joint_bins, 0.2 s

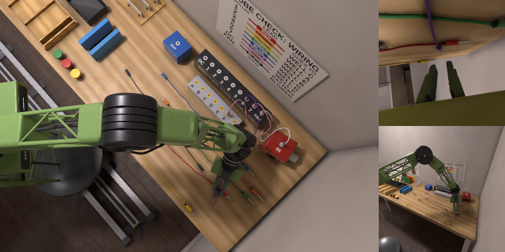R joints 8 62 82 -53 73 -34, 892 -300 52, -40 -72 -57, 87 -49 0, 22. Torso joints 740. Camera 826 -223 1188, -1 17 -99, 99 -14 -3

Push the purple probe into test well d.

130 132 128 126 125 130 54 128
